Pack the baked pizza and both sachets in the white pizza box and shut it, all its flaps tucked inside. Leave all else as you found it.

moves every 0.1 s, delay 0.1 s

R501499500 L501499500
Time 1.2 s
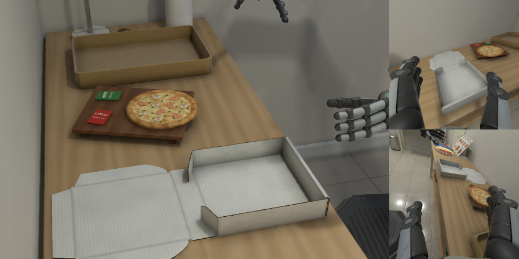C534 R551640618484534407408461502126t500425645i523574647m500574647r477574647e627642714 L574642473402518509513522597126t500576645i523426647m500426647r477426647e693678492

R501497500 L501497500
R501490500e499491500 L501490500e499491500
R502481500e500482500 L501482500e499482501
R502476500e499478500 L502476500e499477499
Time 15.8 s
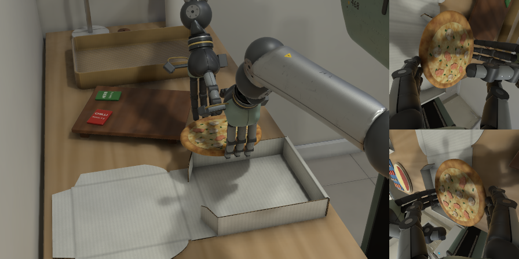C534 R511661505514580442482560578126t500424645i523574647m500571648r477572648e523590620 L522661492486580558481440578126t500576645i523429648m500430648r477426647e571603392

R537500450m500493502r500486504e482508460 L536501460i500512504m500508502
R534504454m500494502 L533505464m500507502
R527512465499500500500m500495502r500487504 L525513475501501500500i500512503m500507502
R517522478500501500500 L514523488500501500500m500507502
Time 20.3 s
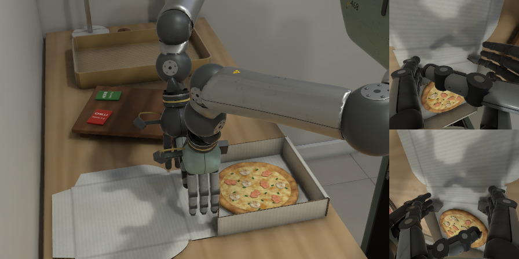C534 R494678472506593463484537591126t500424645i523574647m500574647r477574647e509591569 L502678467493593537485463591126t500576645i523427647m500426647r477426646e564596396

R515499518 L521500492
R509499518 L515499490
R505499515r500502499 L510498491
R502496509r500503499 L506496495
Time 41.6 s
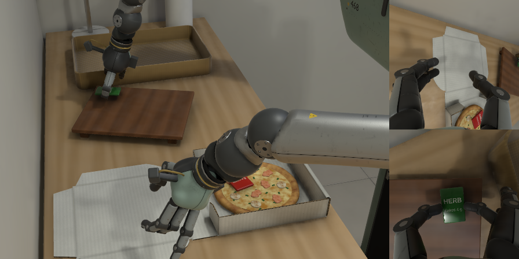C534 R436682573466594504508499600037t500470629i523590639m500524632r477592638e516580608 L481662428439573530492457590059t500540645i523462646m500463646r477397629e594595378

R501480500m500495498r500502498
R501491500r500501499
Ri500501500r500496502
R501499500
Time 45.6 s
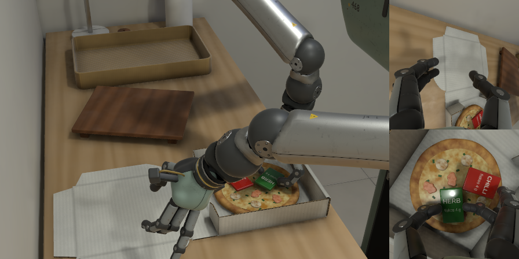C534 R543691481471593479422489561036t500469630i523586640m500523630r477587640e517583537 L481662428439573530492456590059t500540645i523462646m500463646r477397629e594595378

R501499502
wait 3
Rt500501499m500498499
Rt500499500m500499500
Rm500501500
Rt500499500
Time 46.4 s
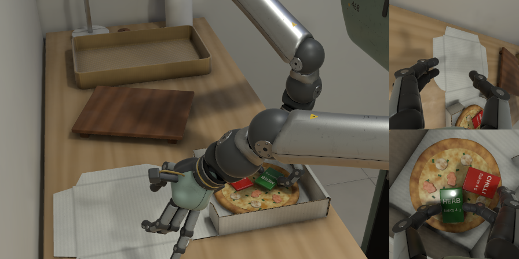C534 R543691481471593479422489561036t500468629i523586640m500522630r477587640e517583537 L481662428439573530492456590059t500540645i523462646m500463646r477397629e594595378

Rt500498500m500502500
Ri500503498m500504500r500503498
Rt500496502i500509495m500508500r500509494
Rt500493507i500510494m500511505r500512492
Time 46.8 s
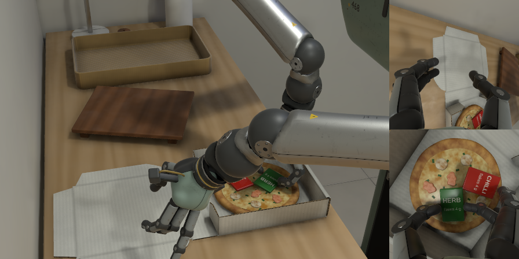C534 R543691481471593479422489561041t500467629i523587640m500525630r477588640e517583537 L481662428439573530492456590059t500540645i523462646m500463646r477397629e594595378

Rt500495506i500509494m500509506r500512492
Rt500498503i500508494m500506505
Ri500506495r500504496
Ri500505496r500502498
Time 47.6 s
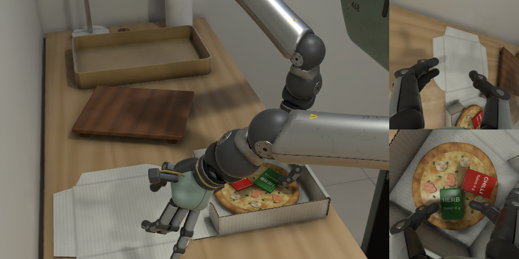C534 R542687481471593479422489561056t500462635i523602630m500536636r477602629e517581537 L481662428439573530492456590059t500540645i523462646m500463646r477397629e594595378

R501463501i500501499
R501481501
hold
hold
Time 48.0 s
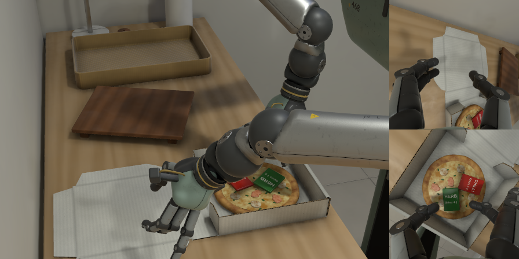C534 R543675481471593479422489561056t500463634i523601631m500536636r477602629e517572539 L482662428439573530492456590059t500540645i523462646m500463646r477397629e594595378

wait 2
Rt500498501i500501499m500502501
Rt500489508i500494505m500510507
Rt500475512i500487510m500524511
Rt500471510i500480512m500528509
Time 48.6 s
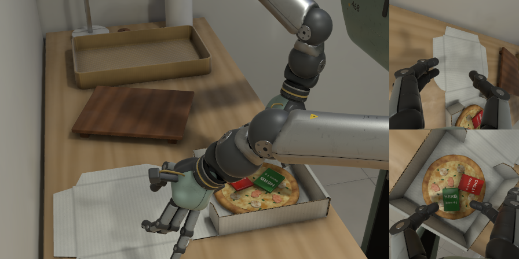C534 R543676481471593479422489561061t500460636i523600632m500539638r477602629e517572539 L481662428439573530492456590059t500540645i523462646m500463646r477397629e594595378

Rt500474505i500483510m500524505
Rm500513501
Rt500492499i500492503m500509499
Rt500495499
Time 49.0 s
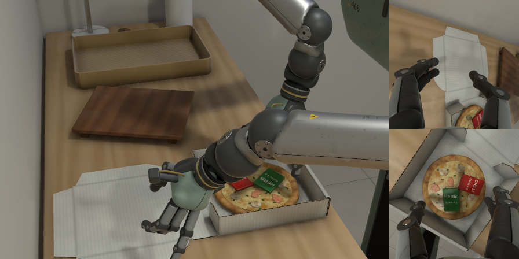C534 R543676481471593479422489561123t500429646i523580645m500570647r477602629e517572539 L481662428439573530492456590059t500540645i523462646m500463646r477397629e594595378

Rt500497499
R496498499499504500500t500502499i500495500m500496500
R488497494498510500500t500507499i500493500m500492500
R478496489497518499500t500510500i500490500m500489500e503492496
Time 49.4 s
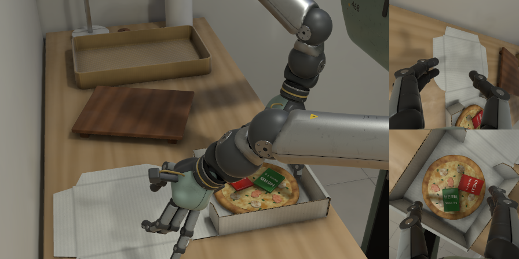C534 R542675481471593480423490563126t500426645i523573647m500573647r477602629e517572539 L481662428439573530492456590059t500540645i523462646m500463646r477397629e594595378

R470495484496524499500t500510500i500490500m500489500e506487492
R466494481495527499500t500509500i500489500m500490500e505494492
R465494481495528499500t500508500i500489500m500489500
R468495483496526499500t500506500i500489500m500489500
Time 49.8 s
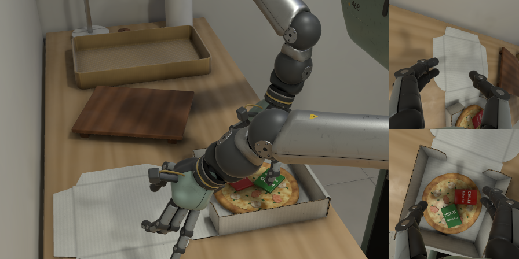C534 R529674474466593485447495585104t500437646i523561647m500559647r477602629e519569537 L481662428439573530492456590059t500540645i523462646m500463646r477397629e594595378

R476496488497521499500t500506500i500489500m500489500
R484496493498514500500t500506499i500489500m500489500
R494498497t500507499i500489500m500489500
R500499500499501501500t500508499i500489500m500490500
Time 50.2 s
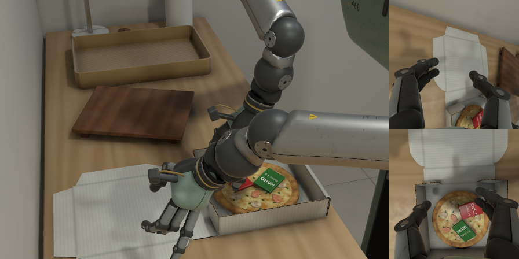C534 R518672468464593492477499597085t500444646i523548647m500547647r477602629e520571534 L481663428439573530492456590059t500540645i523462646m500463646r477397629e594595378

Rt500509500i500495500m500495500
Rt500510500i500495500m500496500
R500499502500500500500t500510500
Rt500499500i500499500m500499500 B499501500
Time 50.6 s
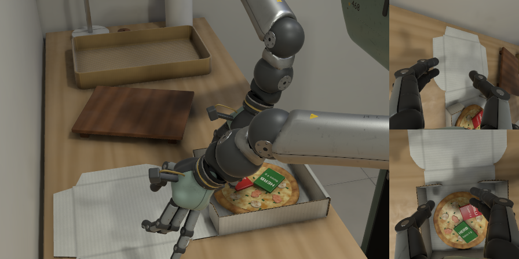C534 R518672468463593492478500598068t500453645i523539647m500538647r477602629e520571534 L481662428439573530492456590059t500540645i523462646m500463646r477397629e594595378

R501499501t500505500i500493499m500494499r500498502 B494507500
Rt500501500i500499500m500499500r500501500 B486519500
Rt500505500 B477530499
Rt500501500i500501500m500501500 B470538499
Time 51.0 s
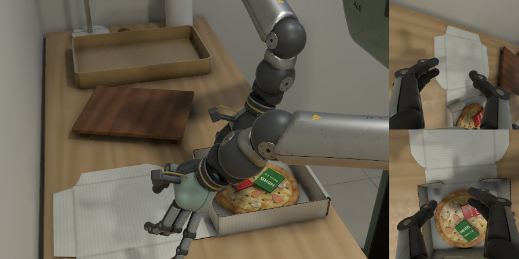C534 R520672466464593491478500598059t500457645i523534646m500534646r477602630e524571531 L484663426439574530492457590059t500540645i523462646m500463646r477397629e597594375

Rt500507499i500496499m500495499r500498502 B468541499
Rt500503500i500501500m500501500r500501499 B471537499
B478528499
B488515500
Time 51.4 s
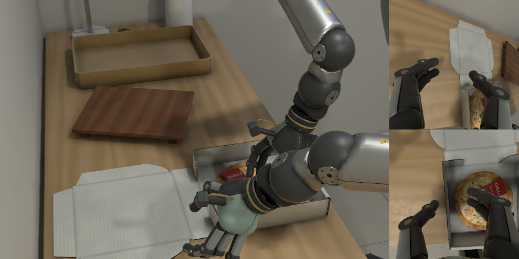C534 R539672451463593492478499598054t500462645i523533646m500533646r477601630e540571517 L502662411439573531493456590059t500540645i523462646m500463646r477397629e614594362

hold
hold
hold
hold
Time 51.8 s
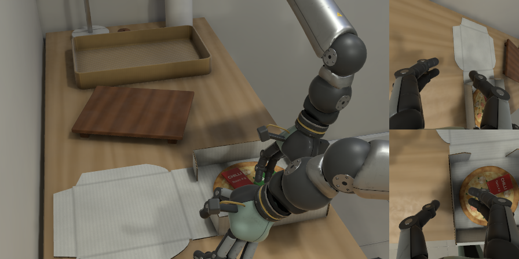C534 R540672450464593492478500598056t500462645i523536647m500536647r477601630e543571516 L504663410439573530493457590059t500540645i523462646m500462646r477397629e616595359

hold
hold
hold
hold
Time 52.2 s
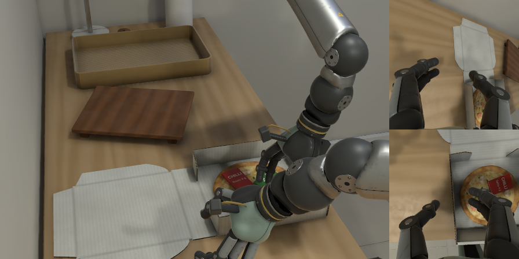C534 R542672449463593492478500598056t500462645i523536647m500536647r477601630e544571515 L505662409439573530493456590059t500540645i523462646m500462646r477397629e617594359

hold
hold
R502507499t500504500i500496500m500496500r500501499 L492500504
R501516497t500505500i500495500m500495500 L481502508
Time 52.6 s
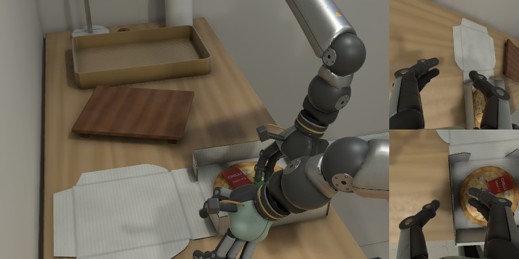C534 R541672449463593492478500598056t500462645i523536647m500536647r477601630e544571515 L505662410439573530493457590059t500540645i523462646m500462646r477397629e617595359

R500523498t500505500i500495500m500495500 L471505512
R499524501t500505500i500495500m500495500 L465506514
R500521502t500505500i500495500m500495500 L463506515
R501516501t500505500i500495500m500495500 L463505515
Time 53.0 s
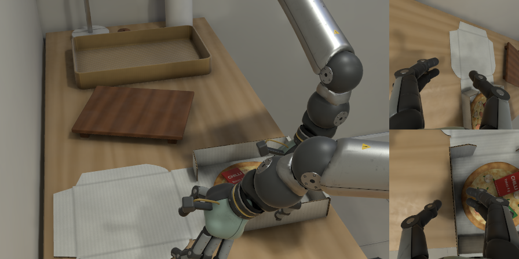C534 R541681448463593492478500598047t500466645i523531647m500531647r477601631e544577513 L493665414439573531493456590059t500540645i523462646m500462646r477397629e606597364

R502508501t500505500i500495500m500495500 L464505514
R502502501t500506500i500495500m500495500 L465506514
Rt500506500i500495500m500495500 L469507513
Rt500506500i500495500m500495500 L474508510499499500500
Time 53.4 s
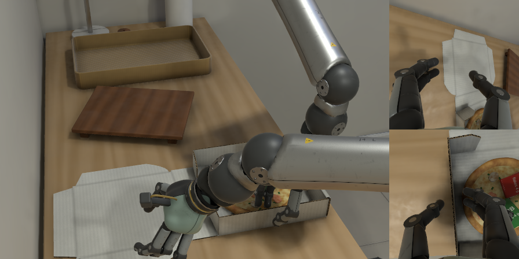C534 R541686448463593492478500598036t500472645i523525647m500525647r477601631e544580512 L477668420439573531493456590059t500540645i523462646m500462646r477397629e591599375

R501499501500499500500t500506500i500495500m500495500 L484509505
Rt500506500i500495500m500495500 L493511502
Rt500506500i500495500m500495500 L497513500
Rt500506500i500495500m500495500 L498512500
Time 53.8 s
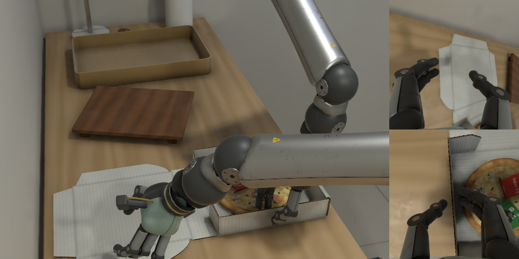C534 R541686448463593492477500597024t500478645i523520647m500520647r477601631e544580512 L468673422439574530492457590059t500540645i523462646m500462646r477397629e584601382

Rt500506500i500495500m500495500 L498510500
R500499502t500506500i500495500m500495500 L498507502
Rt500506500i500495500m500495500 L499503502
Rt500506500i500495500m500495500 L501500501
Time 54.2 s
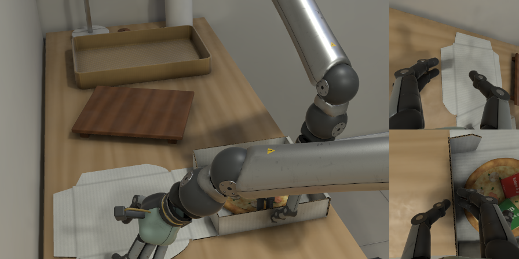C534 R541686448463593492477500597012t500485645i523514647m500514647r477601631e544580512 L467677422439574530492457590059t500540645i523462646m500462646r477397629e582603385

Rt500506500i500495500m500495500
Rt500501500i500494500m500494500
Ri500494500m500494500
Rt500504498i500498499m500499499
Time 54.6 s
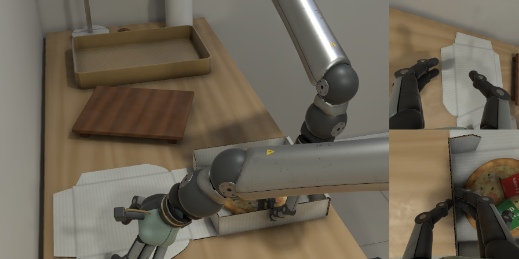C534 R541686448463593492477500597002t500489646i523509647m500509647r477601631e544580512 L467678422439574530492457590059t500540645i523462646m500462646r477397629e582604385

Rt500510496i500496497m500496497r500499500
Rt500515493i500493495m500493495r500496503 L502498502
Rt500516492i500491495m500491495r500494505
Rt500515493i500490496m500490496r500494504
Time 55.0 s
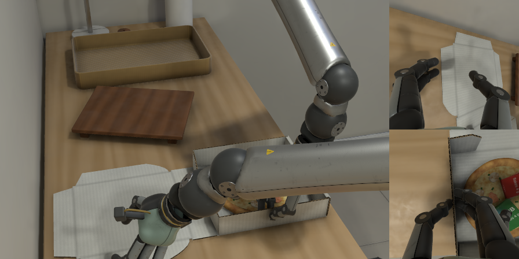C534 R541686448464593492477500597000t500491645i523507646m500507646r477597634e544580512 L467678422439574530492457590059t500540645i523462646m500462646r477397629e582604385

Ri500490496r500496503
Rr500497502
R500492503496500499500r500499501 L500500501
R500480506491500498500 L500503501
